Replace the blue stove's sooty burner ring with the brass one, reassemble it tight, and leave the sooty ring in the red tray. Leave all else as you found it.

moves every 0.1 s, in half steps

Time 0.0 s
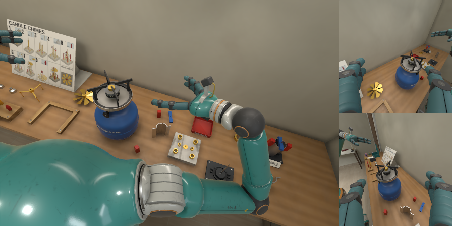C552 R515594345430530565568502573126t500425646i512574647m488574647e583640280 L388588373582532547551496414126t500575645i512426647m488426647e310623304

Rt500501500i500499500m500499500 Lt500499500i500501500m500501500
R498502508497500499500t500509500i500491500m500491500 L506504501499502498500t500491500i500509500m500509500
R497506521494502499500t500512500i500488500m500488500 L515510505498506497500t500488500i500512500m500512500
R496512541489504498500t500511499i500489499m500489499 L532522513497512492500t500489500i500511500m500511500
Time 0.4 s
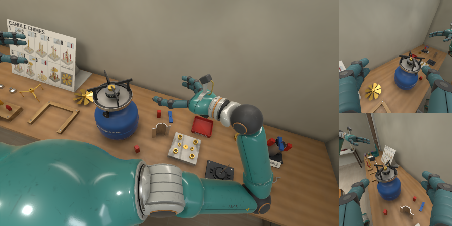C552 R514595348430532564569504573111t500435646i512563647m488563647e584639281 L391589374584531544548494413112t500565646i512436647m488436647e310623304

R496518560481506496500t500508499i500490499m500490499 L551534519494520487500t500492500i500511500m500511500
R494520571478506495500t500506500i500489500m500489500 L564544525492526484500t500494500i500511500m500511500
R491520575478506495500t500506500i500488500m500488500 L571548528492528484500t500494500i500511500m500511500
R491522575478506495500t500506500i500488500m500488500 L571544525491526487500t500494500i500511500m500511500
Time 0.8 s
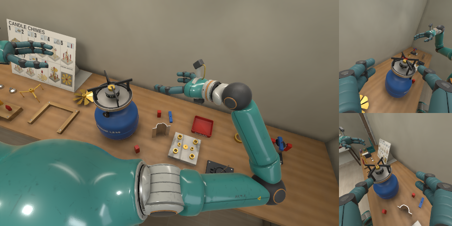C552 R513599363434545561572513568089t500444646i512550647m488550647e588625284 L405598378594523525529484406090t500557646i512449647m488449647e312626312

R492522576478506495500t500507500i500488500m500488500 L572538520490522492500t500493500i500511500m500511500
R493522574478506495500t500508500i500488500m500488500 L567532516491514501500t500492500i500511500m500511500
R492522572478506495500t500509500i500488500m500488500 L565524512494510509500t500492500i500511500m500511500
R489518560481506496500t500509500i500488500m500488500 L553516508495506510500t500491500i500512500m500512500
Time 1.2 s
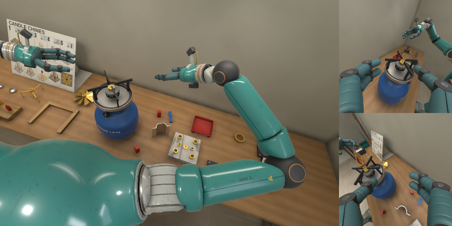C552 R511604379438557554575522563065t500453646i512536647m488536647e588603290 L420604381596526514519479404068t500548646i512462647m488462647e317624324

R494512542486504497500t500509500i500495500m500495500e478374495 L535508503497500509500t500491500i500512500m500512500
R502506525492502498500t500509500i500495500m500495500e464362474 L523504499498498511500t500491500i500512500m500512500
R504504521493504500500t500511500i500496500m500496500e438342471 L519500497499498510500t500489500i500511500m500511500
R502506529493506497500t500504500i500499500m500499500e432368494 L521500499499498510500t500488500i500506500m500506500
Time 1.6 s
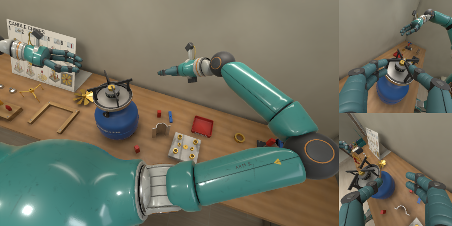C552 R511606385440562551577525559047t500465646i512529647m488529647e580572287 L426605381593533514521479404042t500535646i512476647m488476647e319619329

R498508534495506496500t500510498i500491498m500491498e450426518 L520502501499498510500t500487500i500504500m500504500
R497512540492504498500t500504500i500499500m500499500e462460537 L529502500498498516500t500497499i500502499m500502499
R496514553484504498500i500498500m500498500e454464558 L542498499496494524500t500489496i500510497m500510497
R494516557482504498500t500501501i500503501m500503501e455474567 L551498498498492530500t500496499i500501499m500501499
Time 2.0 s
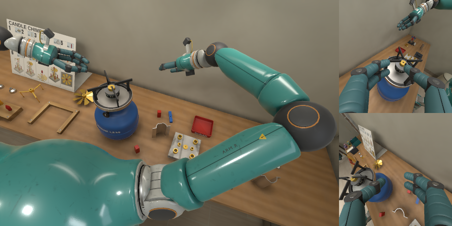C552 R510609394443567547579528555040t500469645i512526646m488526646e569559295 L433606381587546516527481406025t500524644i512482645m488482645e322611335

R493514548486504497500e468492557 L556498497497492533500t500488497i500507498m500507498
R496510531492504498500e483502537 L560498497496492534500t500502501i500496501m500496501
R500504514e495504518 L562496496497490535500t500498500i500501500m500501500
R502500503 L562494496498490534500t500503502i500495502m500495502
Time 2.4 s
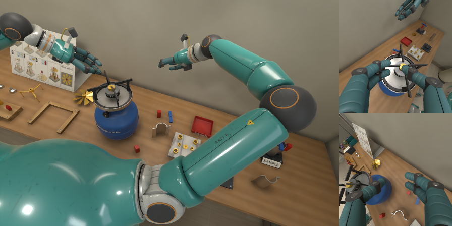C552 R510610400445570545580531551040t500471646i512528647m488528647e564558304 L446606380571567520537487408022t500521644i512482645m488482645e335600351

R502500499500500500500 L562496496497492535500i500497501m500497501
L563498497497492535500
L563498497498492534500
L557498496496492531500
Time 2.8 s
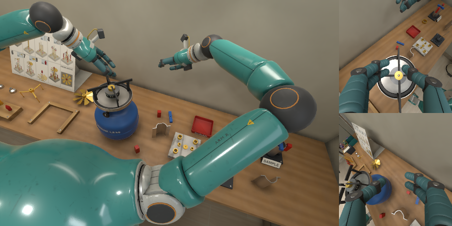C552 R510610400445570544580531551040t500471646i512528647m488528647e564558304 L459606379550584522545496411026t500522645i512479646m488479646e358590364

L544498498496494524500
L528498499498496516500
L512500500
L503500498501500502500
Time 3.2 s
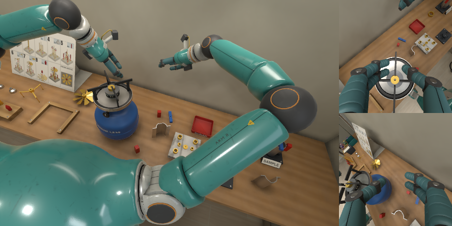C552 R510610400445570545580531551040t500471646i512528647m488528647e565558303 L463606379541588522547500412026t500522645i512479646m488479646e370584367

L500500500
hold
L500504500t500499500i500501500m500501500
L500510500t500493498i500505499m500505499
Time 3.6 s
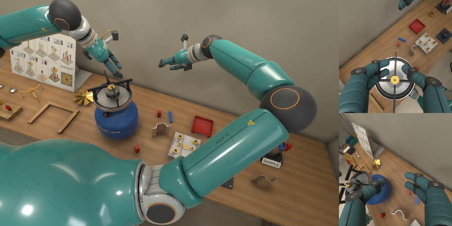C552 R510610400445570545580531551040t500471646i512528647m488528647e565558303 L464607379541588522547500412025t500522645i512480646m488480646e370584367

L500520500500498500500t500498500i500501500m500501500
L500534500t500492497i500507498m500507498
L499544498500498500500t500502501i500499501m500499501
L499542498
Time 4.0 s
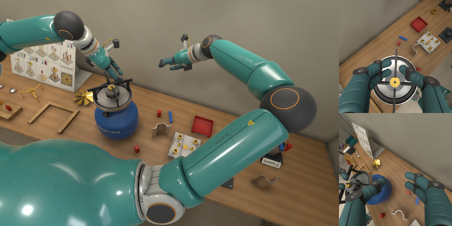C552 R510610400445570545580531551040t500471646i512528647m488528647e565558303 L463614379541588523548500412017t500517644i512483646m488483646e369587368

L500534500t500499502i500503501m500503501
L500526500
L500518500t500495500i500506500m500506500
Lt500495500i500505500m500505500
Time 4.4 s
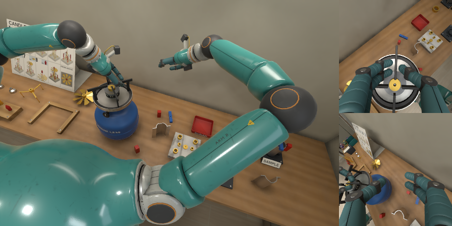C552 R510610400445570545580531551040t500471646i512528647m488528647e565558303 L463619379541588523548500412011t500515646i512487647m488487647e368591368

L500502500t500495500i500505500m500505500
Lt500495500i500506500m500506500
Lt500495500i500506500m500506500
Lt500496499i500503499m500503499
Lt500482490i500514493m500514493
